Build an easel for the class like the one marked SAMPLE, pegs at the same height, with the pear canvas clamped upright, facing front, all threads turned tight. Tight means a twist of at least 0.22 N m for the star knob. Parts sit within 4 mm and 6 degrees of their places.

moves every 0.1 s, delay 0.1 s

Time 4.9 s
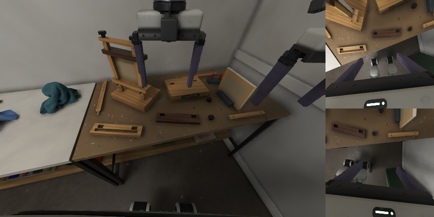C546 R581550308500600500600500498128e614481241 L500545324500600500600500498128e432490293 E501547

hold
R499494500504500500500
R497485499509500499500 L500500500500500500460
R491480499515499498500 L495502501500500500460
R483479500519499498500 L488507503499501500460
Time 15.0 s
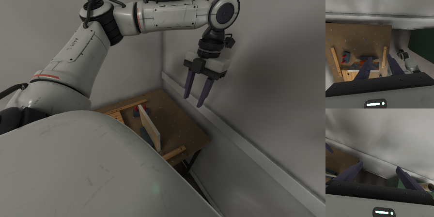C545 R573523243546576545571500429128e562473140 L525568335493600495564501423056e457507343 E545545

L456523539499502502500e460516503
L455523540499502502500e463513500
L455523540499502502500
L455524540
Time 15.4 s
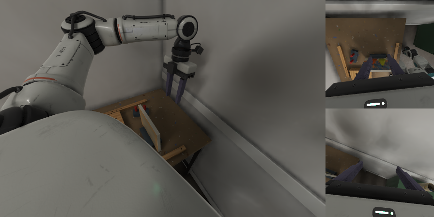C545 R573523243546576546571500429128e562474140 L506578352490599493562501421056e440514344 E545545

L454524540499502502500
L454523540499502502500
L454523539499502502500
L453523538499502502500e483508495
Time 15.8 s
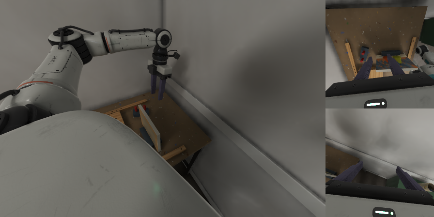C545 R573523243546576546571500429128e562473140 L485589369488599491559500420056e427521343 E545545

L452524536499503502500e485507495
L451524535500503502500e489508497
L450525532500503503500e491507497
L449526529499503503500
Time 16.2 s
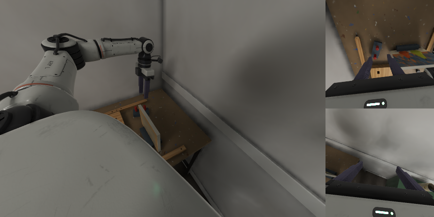C545 R573523243546576546571500429128e562473140 L464600385485598489556500417056e420525341 E545545

L447527524499503503500
L446529519499503503500
L448532514499503502500
L452534509499503502500
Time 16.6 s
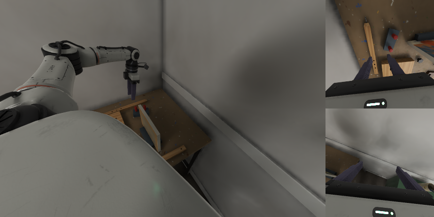C545 R573523243546576546571500429128e562473140 L441612394481597487553499415056e418529340 E545545

L463533505500503502500
L476528502500502502500
L489516500
L497505500
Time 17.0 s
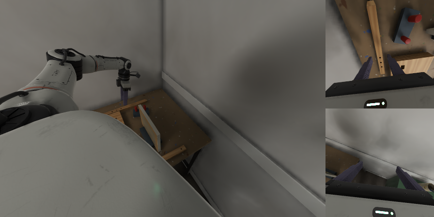C545 R573523243546576546571500429128e562473140 L426625396478597486550499413056e417534339 E545545

hold
hold
L500509500
L499518499
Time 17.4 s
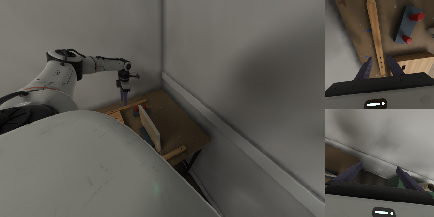C545 R573523243546576545571500429128e562473140 L426626396478597487550500413056e416534339 E545545

L498523498
L498522498501500500500
L497522498e505504502
L498520498
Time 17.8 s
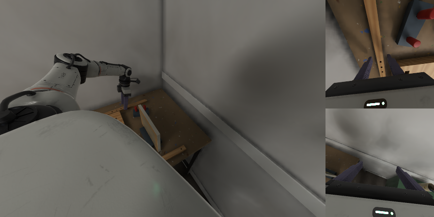C545 R573523243546576545571500429128e562473140 L425636395477597487550500413056e418537340 E545545

L499512500
hold
hold
L500500500500500500460
L500500500500500500460
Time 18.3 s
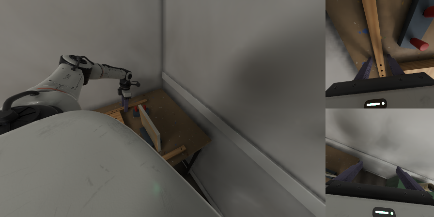C545 R573523243546576545571500429128e562473140 L425640395477597488550501413056e420538341 E545545

L500500500500500500460
hold
hold
L500500500500500500465
hold
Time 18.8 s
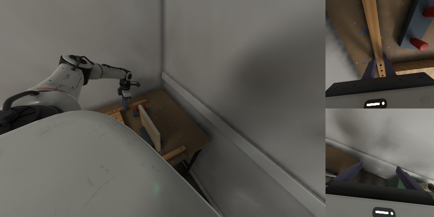C545 R573523243546576545571500429128e562473140 L425640395477597488550501413027e420538341 E545545

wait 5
L500485500
L501470499
L505460497
L510456494
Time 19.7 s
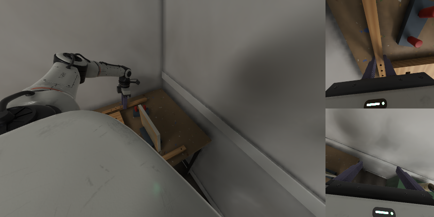C545 R573523243546577545571500429128e562473140 L425634395477597488550501413027e417536339 E545545

L519453489
L528451484500499500500
L534452481504498499500
L538454481507497498500
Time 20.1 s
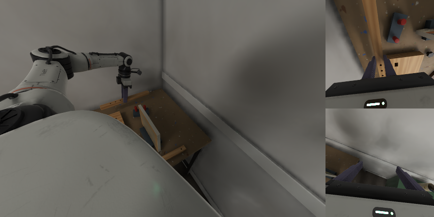C545 R573523243546577545571500429128e562473140 L433614390478597489550501413027e410531336 E545545

L540457480509496497500
L543459480510495497500
L545462479511494496500
L548464479512494495500
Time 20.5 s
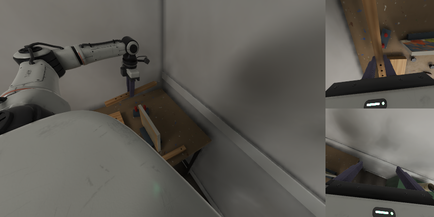C545 R573523243546577545571500429128e562473140 L450594382481598502555512417027e405529332 E545545

L550466480513494494500e510488505
L551469480514493493500
L552472480515493493500
L551476482515493492500
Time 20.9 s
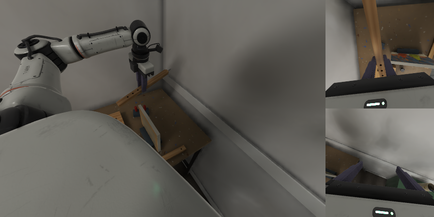C545 R573523243546577545571500429128e562473140 L471579373488597521564524427027e409525335 E545545

L544481485512494492500
L533487489509496494500
L518494494505498496500
L506498499
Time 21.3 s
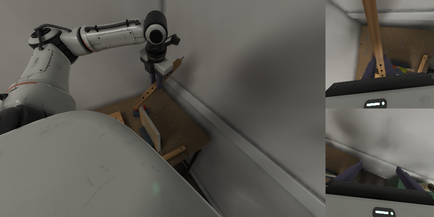C545 R573523243546576545571500429128e562473140 L490571367495592539573530439027e419520339 E545545

hold
L500500500500500500500
hold
hold
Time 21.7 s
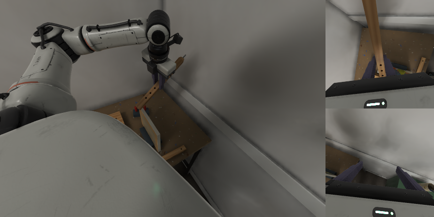C545 R573523243546576545571500429128e562473140 L491570366496592540574530439027e420519340 E545545

B500500506
B500500516
B500500528
L498500500 B500500538
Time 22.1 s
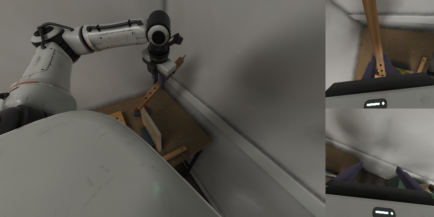C545 R573523243546576545571500429128e562473140 L491570366496591540574530439027e420519340 E545545

R499500501 B500500548
B500500557
B500500564
L499500500 B500500570
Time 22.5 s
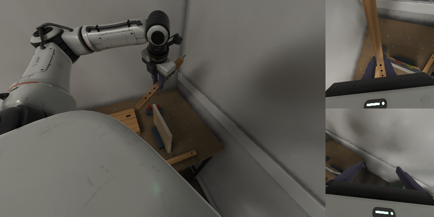C545 R573523243546577545571500429128e562473140 L491570366496591540574530439027e419520339 E545545

B500500574
R500500500 B500500577
B500500577
B500500576
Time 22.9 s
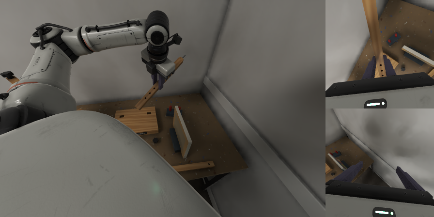C545 R573523243546577545571500429128e562473140 L491570366496592540574530439027e419520339 E545545

L500499500 B500500574
B500500570
B500500564
B500500556
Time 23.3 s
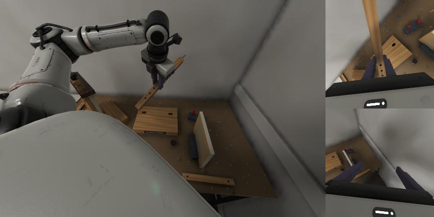C545 R573523243546577545571500429128e562473140 L491570366496592540574530439027e419520339 E545545

B500500548
L501500500 B500500538
B500500527
B500500516
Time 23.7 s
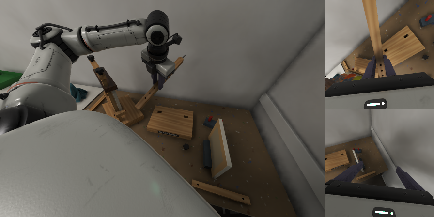C545 R573523243546577545571500429128e562473140 L491570366496592540574530439027e419520339 E545545

R501500499 L502499499
hold
hold
hold
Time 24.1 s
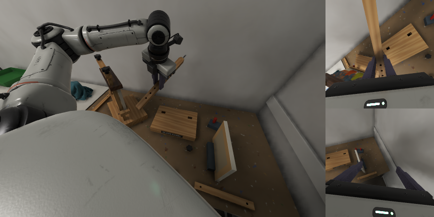C545 R573523243546577545571500429128e562473140 L491570366496592540574530439027e420519340 E545545

hold
E495500
E477500
E452500
E433500
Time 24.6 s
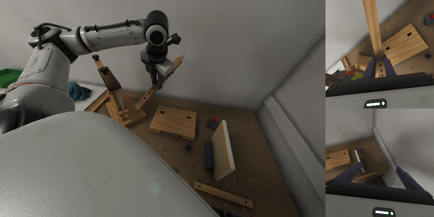C545 R573523245544576547572500431128e565473142 L488570366495592540575530441027e417519338 E544545

E434500
E455500
hold
hold
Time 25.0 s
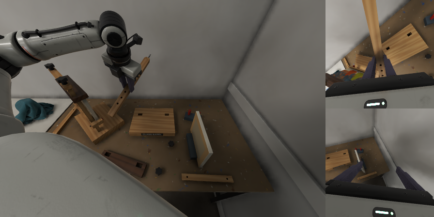C545 R566523264531576557588500452128e585473162 L453570359485592537588530463027e392519313 E529545

hold
hold
hold
hold
L514499500502499500500
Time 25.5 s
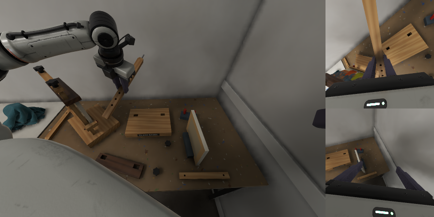C545 R565523266529576557589500455128e587473165 L449570358484592537589530465027e389519310 E527545

L530497499505498499500
L546495500509497498500
L555494501513496496500
L559495506517495494500e548487523
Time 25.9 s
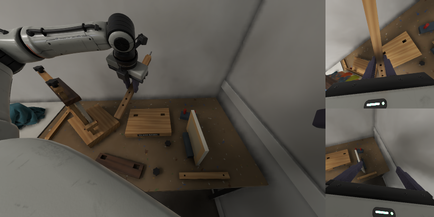C545 R565523266529576557589500455128e587473165 L464569358484588545591531472027e398516316 E527545

L558497512520495493500e550489520
L549500517522495492500
L538504520522495491500
L528509523523495490500
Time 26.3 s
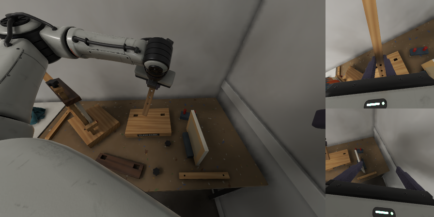C545 R565523266529576557589500455128e587473165 L487568364487572569596528489027e419512325 E527545

L521514524524496489500
L514520520524497488500e517522507
L507525514523498488500e518526505
L504530507520499489500
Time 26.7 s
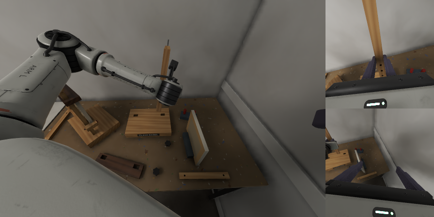C545 R565523266529577557589500455128e587473165 L496575373492545589599512502027e431520329 E527545

L502534502516499491500
L501532499510500494500
L500526499505500498500e510519500
L499514500e505507500
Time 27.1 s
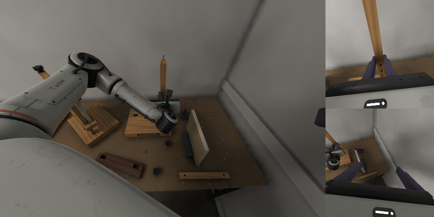C545 R565523266529577557589500455128e587473165 L497589373496526596600500504027e438533331 E527545

L499504500500500500500
hold
hold
L500500500
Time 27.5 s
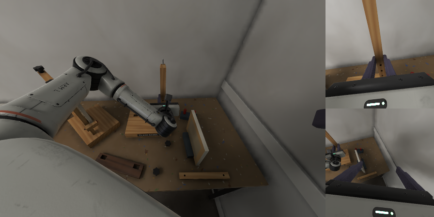C545 R565523266529576557589500455128e587473165 L497592373496526597600500504027e439536331 E527545

L500501501499500500500
L499502502498500500500
L499502502498500500500
L499504501
L500505500
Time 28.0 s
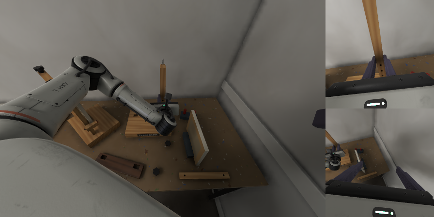C545 R565523266529576557589500455128e587473165 L497593374496528596600500504027e438536331 E527545

L500505499
L500506499499500500500
L500506500
L500505500
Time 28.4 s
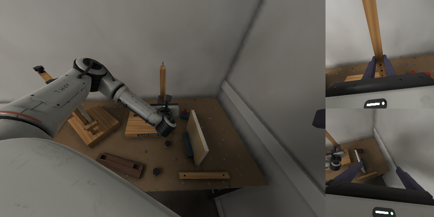C545 R565523266529577557589500455128e587473165 L496595374496528596600500504027e439537330 E527545

L500505499
L500506499
L501506499
L501506499
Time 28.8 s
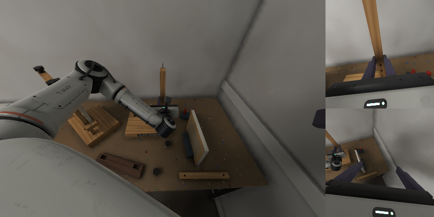C545 R565523266529576557589500455128e587473165 L496597374496528596600500505027e439539330 E527545

L500506499499500500500
L500506500
L500505500
L500506500e503500500
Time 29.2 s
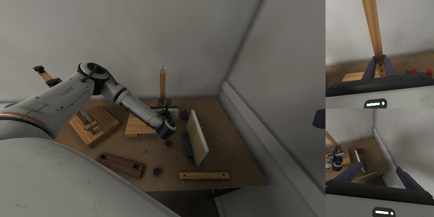C545 R565523266529576557589500455128e587473165 L497599374495528596600500505027e440541330 E527545

L500499500500500500500e500499500
hold
hold
hold
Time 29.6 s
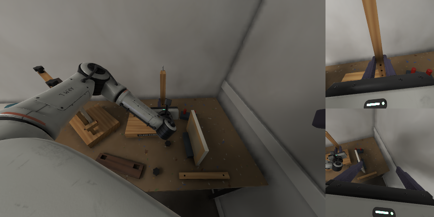C545 R565523266529576557589500455128e587473165 L497600374495528596600500505027e440541330 E527545

hold
hold
L500500500
L500502500
L500504500
